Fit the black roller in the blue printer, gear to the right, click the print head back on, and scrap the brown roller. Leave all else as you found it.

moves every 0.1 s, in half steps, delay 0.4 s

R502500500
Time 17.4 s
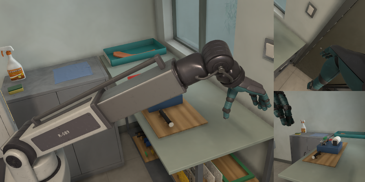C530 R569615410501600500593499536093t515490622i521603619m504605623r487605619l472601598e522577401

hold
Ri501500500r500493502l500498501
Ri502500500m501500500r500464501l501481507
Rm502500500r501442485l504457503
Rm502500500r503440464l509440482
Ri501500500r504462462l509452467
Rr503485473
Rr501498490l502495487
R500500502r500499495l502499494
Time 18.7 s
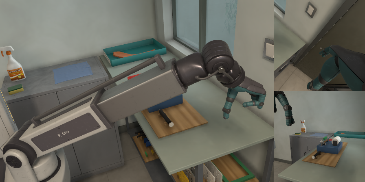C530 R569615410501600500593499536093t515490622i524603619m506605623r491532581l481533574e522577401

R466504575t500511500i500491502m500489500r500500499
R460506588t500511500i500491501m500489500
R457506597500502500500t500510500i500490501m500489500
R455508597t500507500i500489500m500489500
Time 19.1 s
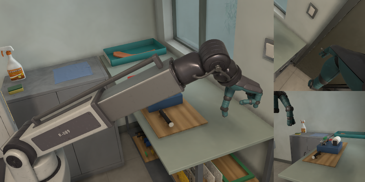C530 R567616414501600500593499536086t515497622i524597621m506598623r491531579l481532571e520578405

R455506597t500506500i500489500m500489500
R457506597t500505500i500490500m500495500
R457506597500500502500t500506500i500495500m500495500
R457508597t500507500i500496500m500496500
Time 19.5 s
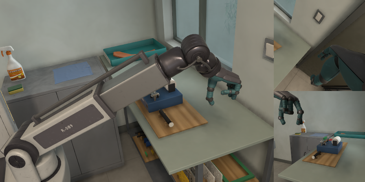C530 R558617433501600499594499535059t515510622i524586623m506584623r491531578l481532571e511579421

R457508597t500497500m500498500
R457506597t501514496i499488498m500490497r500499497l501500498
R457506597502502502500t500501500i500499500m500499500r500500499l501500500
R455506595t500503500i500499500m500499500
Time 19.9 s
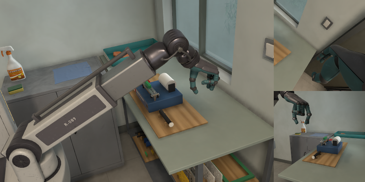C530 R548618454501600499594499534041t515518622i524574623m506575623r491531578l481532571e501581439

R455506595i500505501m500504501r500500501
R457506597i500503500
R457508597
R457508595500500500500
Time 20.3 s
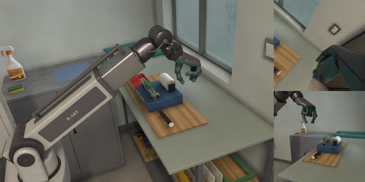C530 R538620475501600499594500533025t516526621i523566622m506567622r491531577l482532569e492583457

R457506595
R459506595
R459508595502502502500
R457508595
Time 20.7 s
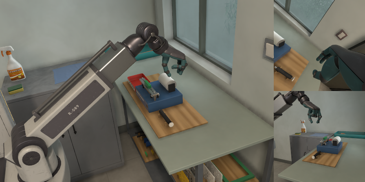C530 R528621497500600500594500533032t515524622i524571623m506571623r491531578l482532570e483584475

R457506595
R457506597
R457508595500500500500
R457512595
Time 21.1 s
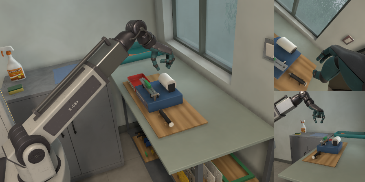C530 R518623518500600499595500532032t515524622i524571623m506571623r491531578l482532570e475585493

R460526588
R465548580
R474570560
R483588537502502502500
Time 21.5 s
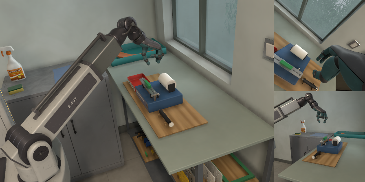C530 R508624540500600499595500532032t515524622i524571623m506571623r491531578l482532570e467586511

R492592517
R499584506
R502564500
R502540498
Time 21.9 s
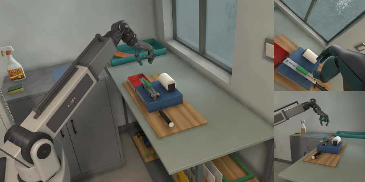C530 R499634558500600499595500532032t515524622i524571623m506571623r491531578l482532570e461594526

R502520498
hold
hold
hold
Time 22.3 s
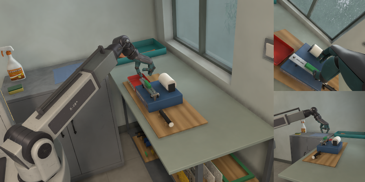C530 R498652560500600500595500531032t515524622i524571623m506571623r491531578l482532570e459610528

R504500497
hold
hold
hold
hold
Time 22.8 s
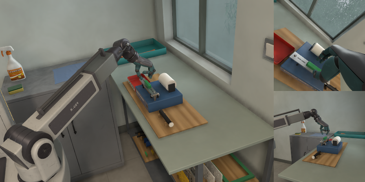C530 R498655560500600500595500531032t515524622i524571623m506571623r491531578l482532570e459612528

hold
R504500497
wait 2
R504500497
R508508497
R511518494t500502500m500499500
R511532494t500505500i500497500m500496500
R509540495
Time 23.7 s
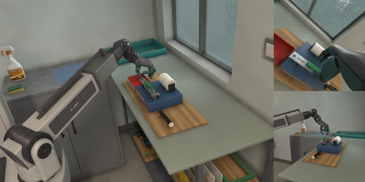C530 R498655560500600500595500531032t515524622i524571623m506571623r491531578l482532570e459612528

R506538497t500504500i500497500m500496500
R502528498t500504500i500497500m500496500
R502514498i500497500m500496500
Rt499504500i500496500m500496500
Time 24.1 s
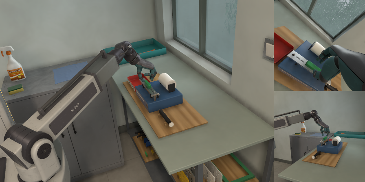C530 R500659559500600500595500531029t515526622i524571623m506570623r491531578l482532570e461615527

Rt499504500i500496500m500496500
Rt500499500i500496500m500496500
R502500500i500496500m500496500
Ri500496499m500495500
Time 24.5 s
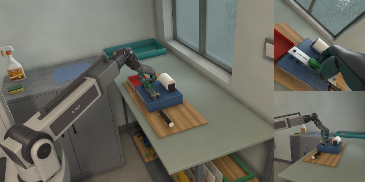C530 R500666559500600500595500531020t516531622i524567623m506564623r491531578l482532570e461621527

R502500500500498500500i500496499m500501500
hold
R502502498500500500500t500502500i500504501m500498499
R502500498t503525490i498492498m499486494r500500497l501500499
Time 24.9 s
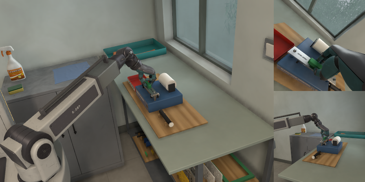C530 R500665559500600500595500531016t515530622i524562623m506560623r491531578l482532570e461621527

Rt507544473i496479492m498475486r500499496l501499497
Rt510553456i495470485m498467477r500499496l502499496
Ri497472486m498466477r500499496l502499496
Ri498471486m497465476r500499496l502500496
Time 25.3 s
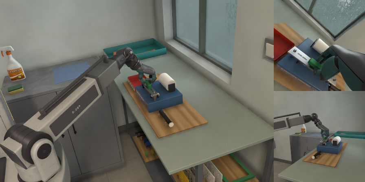C530 R500666559500600500595500531015t515530622i524560622m506560623r491531578l482532570e461621527

Rr500499496l501499496
Rm497464475r500499496l501499496
Rr500499496l501499496
R502496500r500499496
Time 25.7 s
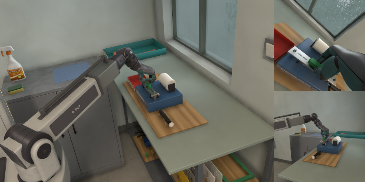C530 R500666559500600500595500531010t515534621i522558622m506560623r492530575l483531566e460621526

R502490500r500499496
R502484500r500499496l500501499
R502480500
R504484499
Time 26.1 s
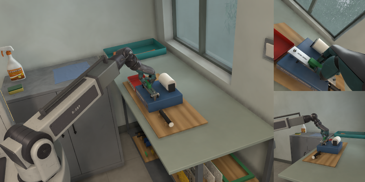C530 R500665559501600500595499531010t516534621i523558622m506560624r492529570l484530561e460621526

R504488499t510550458m497463473r500500497l500501499
hold
hold
hold
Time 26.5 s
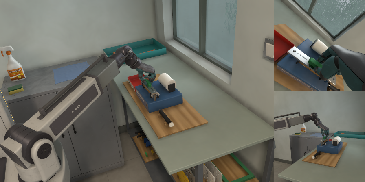C530 R500663559501600500595499531010t516535621i523559622m506561624r492528567l484530558e460619527

R502488498t508546466i496474488m497466478r500501498
R504476497t506541473i497478491m498470481l500500499
R509464491t504535480i497482493m498473484r500500497
R520458483t503527487i498486496m498477488
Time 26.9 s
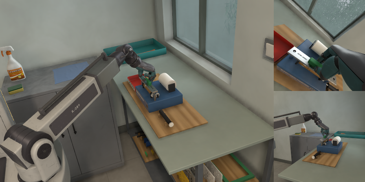C530 R500662559500600500595500531010t516535621i523559622m506561624r492528565l483531557e461617527

R538470466t502522491i500489497m499479490
R558486451t501520492m499481490r499501499l501500501
R570494440t501520492i500492497m499481490r499501500
R577498433t501520492i500494498m499483491
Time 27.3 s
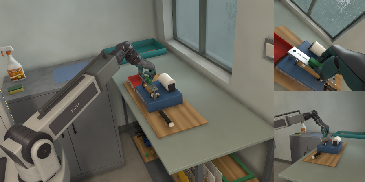C530 R501657559500600500595500531010t515535621i522560622m506561624r492528564l483531556e461614526

R579500430t503520492i500497499
R581500430m496486493
R579498430t502519493m499487494l501500501
R579500430t501518493m500488494
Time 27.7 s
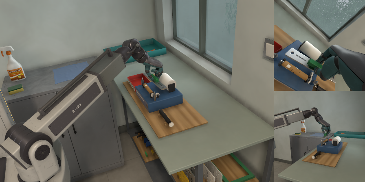C530 R512653549500600500595500531011t514532622i523557622m509559624r492529563l483531555e471610518

R579504430
R577510433
R570528440
R559550449t500517494
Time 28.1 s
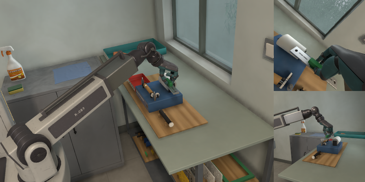C530 R529653534500600500595500532011t516533622i524560622m505557623r492529563l483531556e485610506

R537574464
R519592479
R509594493
R504588497
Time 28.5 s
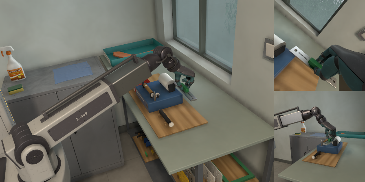C530 R546656520500600500595500532011t516533622i524559622m506558623r492529564l483531556e500613495

R500568498
R500548498t500513495i499496499m499491496l500500501
R500532498t500505499i500499500m500497499
R500520498t500499500i500501500m500501500r501500500l501500500
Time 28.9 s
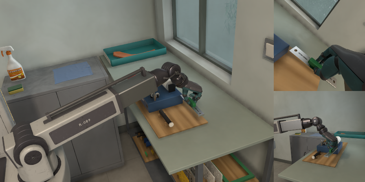C530 R552675515500600500595500532011t516532622i524559622m506558623r492529564l483531556e504628491

R500510500r501500500l501500500
Rt500499500i500501500m500501500r499500500
Ri500501500m500501500r499500500
Rt500497500i500503500m500504500
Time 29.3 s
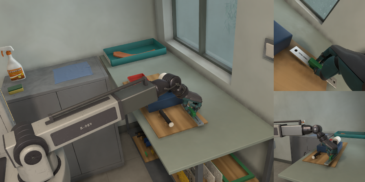C530 R552687515500600500595500531012t516532622i524560622m506558623r492529564l482531556e504639490

Rt500496499i500504500m500506500
Ri500502500m500506500
R502500498t500501500m500503500r500500503l500499504
R502494498t500499500i500504500m500505500r500501506l500499506
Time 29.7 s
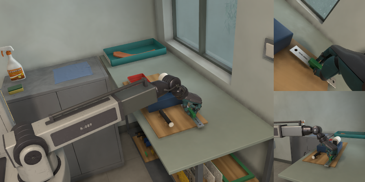C530 R551688515500600500595500531015t516530622i524561622m506559623r492529564l483531556e504640491

R502482498t500496500i500508500m500507500l500500507
R502464500t499494500i500508500m500508500l500500506
R502442500m500505500r499501503l500502508
R502422500r499501503
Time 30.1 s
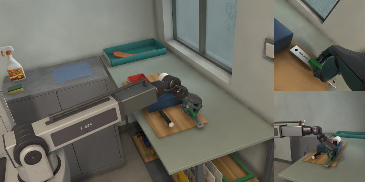C530 R551688515500600500595500531022t516527622i524564623m506565623r492529565l483531557e504640491

R500406500r500501503
R489406510r500501503
R475416522l500501502
R457438538r500500502l500501502
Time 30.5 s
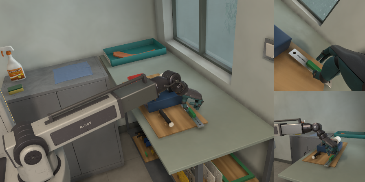C530 R551681515500600500595500531035t515522622i524572623m506573623r492530572l482530565e504633491

R441464555
R430484564
R425494567
R423500567
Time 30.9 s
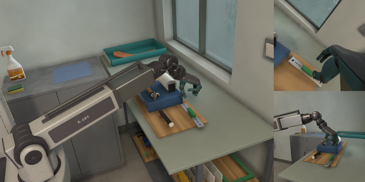C530 R548661517500600500595500531036t515522622i524573623m506574623r492532576l482532569e502617493

R423500567
R425500567
R425500567
R426500565
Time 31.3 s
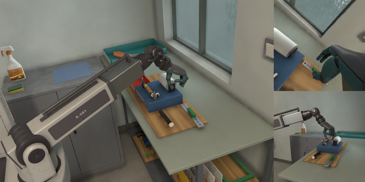C530 R533656531500600500595500531036t515522622i524573623m506574623r492531578l481532570e489612504

R428500563
R441508553
R455522541
R475528522
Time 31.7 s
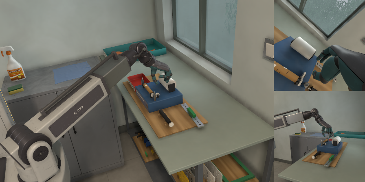C530 R516656546501600500595500531036t515522622i524573623m506574623r492531578l481532570e474613516

R491526509
R500518502
hold
R502500498
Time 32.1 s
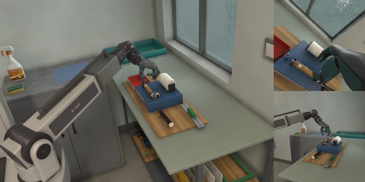C530 R502658558501600500595500531036t515522622i524573623m506574623r492531578l481532570e462614526

hold
hold
R502512498
R502524498t500502500m500498500
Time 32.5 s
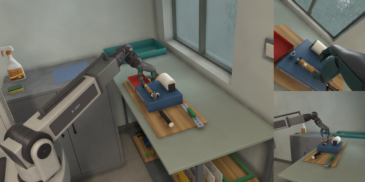C530 R501662559500600500595500531036t515522622i524573623m506574623r492531578l481532570e461618527

R502536500t500505500i500497500m500495500
R502542500
R500538498t500504500m500495500
R500528498t500504500i500497500m500495500
R502514500t500504500m500495500
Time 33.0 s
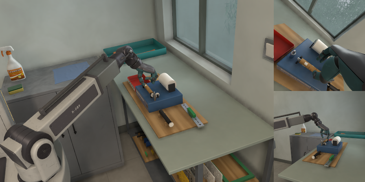C530 R500664559500600500595500531036t515522622i524573623m506573623r492531578l481532570e461620527

Rt500504500m500495500
R502500498t500504500i500498500m500495500
Rt500499500i500498500m500495500
Rm500500499
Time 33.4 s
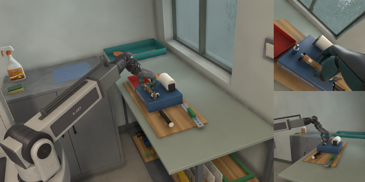C530 R500672559500600500595500531026t515527622i524569623m506567623r492531578l481532570e460626527

Ri500497501
Rm500501500
Ri500496500
Ri500494499
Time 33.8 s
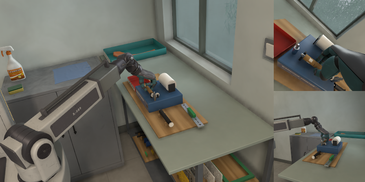C530 R500673559500600500595500531019t515530622i524567623m506562624r492531578l481532570e460627527

Ri500494499
R502498498t500501500i500499500m500499500
R502488498t501508498i499497499m500495498r500499499l501500500
R502476500t501515495i498493498m500492496r500499496l501499496
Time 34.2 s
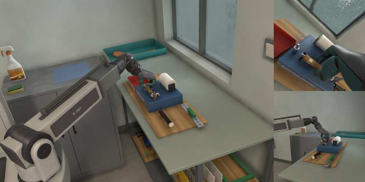C530 R500673559500600500595500531020t515528622i524563623m506563623r492531578l481532570e460627527

R504458497t502518494i498490498m499491496l502499496
R505442495t501513495i499493498r500499496l502499496
R516446482t501507498m500497499r500499496l502500496
R529458464t499490505i501502501m501506504r499501504l499501505
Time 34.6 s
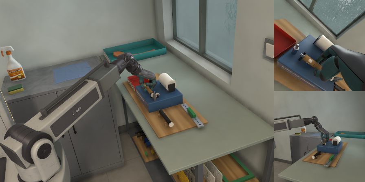C530 R500672559500600500595500531017t515529622i524561623m506562623r492531578l482532570e460626526

R546476441t499493505i501499500m501503504
R560492425t499497504i501498500m500501503
R567498416t499503501i500497499m500496500
R567500414t500506500m500494500
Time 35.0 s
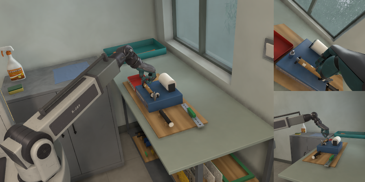C530 R502661558500600500595500531000t516544617i523554621m505553619r492530573l483531565e462617525

R567500416t500503499m500499499
R567502416t501509497i499496499m500497498r500499497l501500499
R563516418t502515493i498493497m499494496r501499496l502499496
R556534427t502517492i498492497m499492496r501499496
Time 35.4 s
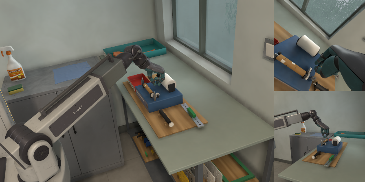C530 R513658543500600500595500531000t515539622i524552621m506555623r491531579l482532570e471615512

R541560448t501507497i499496499m500497499r500499496l502500496
R526582466t501501500i500499500m500500501r500499496l502500496
R512592482r500499496l501499496
R505592493m500499500r500499496l500500497
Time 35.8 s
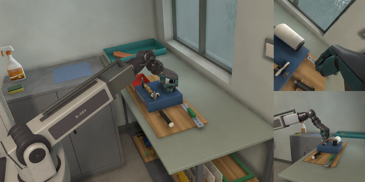C530 R527660524500600500595500532000t515544621i523551620m506552622r491531577l482532569e483616497

R502574500r500500496l500500499
R500552500r500500498l500501501
R500536500t500499500i500503501m500503500r500500501l500500502
R500524498t500490500i500511502m500511500r500501503l500501506
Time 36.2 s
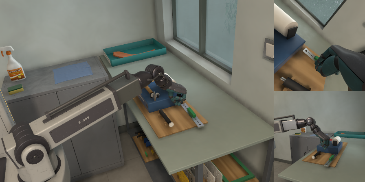C530 R534676516500600500595500531000t515543622i524551620m506552623r492530573l484531563e487630490

Rt500485500i501516502m500516500r499502507l499501505
R502502500t500486500i500514501
R502500500i500508500l499500502
Rr500500501l500501504
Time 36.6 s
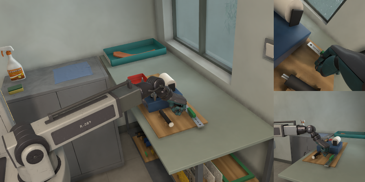C530 R534689516500600500595500531000t515542622i524552620m506553622r492529571l483531562e487640490

hold
hold
R502488500t500497500i500502500m500503500
R502474498t500495500i500505500m500505500l500500501
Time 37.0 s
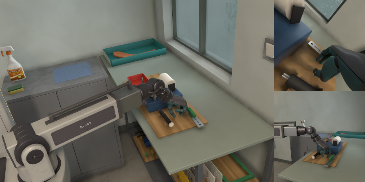C530 R534690516500600500595500531025t515528622i524568622m506568623r491531578l482532567e487641490

R500452498
R493436495
R472440490
R451456483
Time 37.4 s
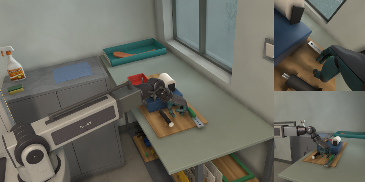C530 R534689516500600500595500531028t515526622i524569622m506569623r491531578l482532570e487641490

R440478478
R442496478
R461510483
R482516490
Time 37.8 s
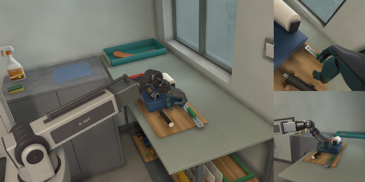C530 R531678515500600500595500531036t515522622i524574622m506573623r491531579l482532570e484631489

R495512497
hold
hold
hold
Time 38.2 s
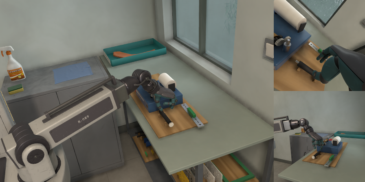C530 R519676511501600500595499531037t515522622i524574622m506573623r491531579l482532570e473630485

hold
R502512500
R502524500t500502500m500499500
R502534500t500505500i500497500m500496500
R500542498
